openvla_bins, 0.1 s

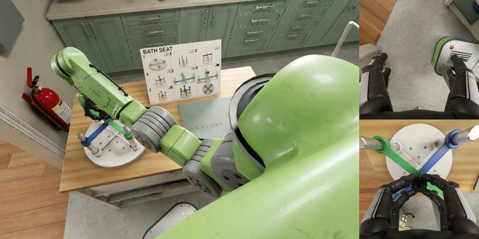R -310 -23 711, 0 54 84, 99 -12 8, 10, tips 19 -13 145, 18 13 145, -18 13 145, -18 -13 145. L -444 699 615, 0 54 84, 67 -62 40, 126, tips 18 74 147, 18 -74 147, -18 -74 147, -18 74 147. Base. Head -40 57. Camera 1631, 0 -54 -84

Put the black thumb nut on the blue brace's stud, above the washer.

128 129 129 128 128 128 0 128 128 128 128 128 128 128 128 128 128 128 128 128 128 128 128 128 128 255 128 128 128 128 128 128 128 128 128 128 128 128 128 128 128 128 128
